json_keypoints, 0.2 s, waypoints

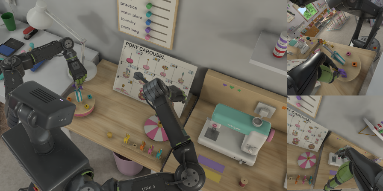R 484 -129 360, 0 0 -100, 100 0 0, 96, tips 15 -12 123, 21 106 124, 4 106 125, -13 107 122, -28 104 102. L 398 418 81, -5 -6 -100, 17 98 -6, 0, tips 15 -38 124, 16 -55 126, 6 -44 66, -10 -41 59, -21 -41 53. Base. Camera -104 -564 1329, 45 43 -78, 72 -69 3
{"right": {"points": [484.4, -128.6, 480.3, 426.1, -128.7, 360.5, 542.1, -128.8, 360.2], "thumb": [14.9, -12.0, 123.1], "index": [21.1, 105.6, 124.2], "middle": [3.9, 106.3, 125.3], "ring": [-12.5, 106.7, 121.6], "little": [-28.2, 104.4, 102.2]}, "left": {"points": [404.1, 425.0, 200.7, 400.1, 428.0, 80.3, 396.7, 408.3, 81.6], "thumb": [15.4, -38.2, 124.1], "index": [16.4, -54.5, 125.5], "middle": [6.4, -44.0, 66.1], "ring": [-9.6, -40.9, 59.0], "little": [-21.4, -41.1, 53.4]}, "base": [0.0, 0.0, 0.000]}

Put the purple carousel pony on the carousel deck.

{"right": {"points": [484.1, -128.8, 480.4, 426.0, -128.9, 360.5, 542.0, -128.9, 360.3]}, "left": {"points": [403.6, 425.4, 197.3, 399.7, 428.5, 76.9, 396.2, 408.8, 78.2], "thumb": [16.2, -44.2, 122.3], "index": [17.3, -48.9, 123.8], "middle": [6.3, -44.0, 65.9], "ring": [-9.7, -41.0, 58.9], "little": [-21.1, -41.1, 53.3]}}
